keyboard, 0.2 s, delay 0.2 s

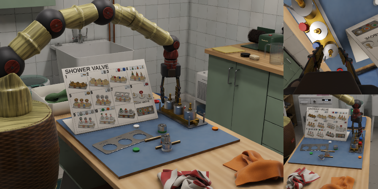R 144 668 1893, 1 100 0, -100 1 -10, 56. Base. Camera 755, 0 32 95, 100 -1 0

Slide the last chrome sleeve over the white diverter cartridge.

> z10
